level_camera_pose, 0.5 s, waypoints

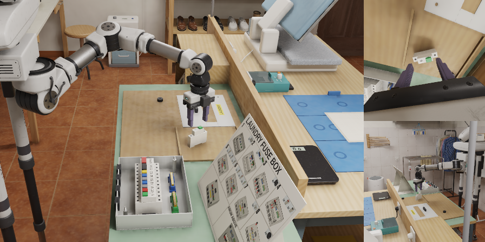R 89 766 1336, 1 100 0, 81 -1 59, 58. Base. Camera 881, 2 50 87, 100 -4 0
R522691584501600500581499559058 B500500500

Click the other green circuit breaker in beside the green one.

R522702585501600500581499559058
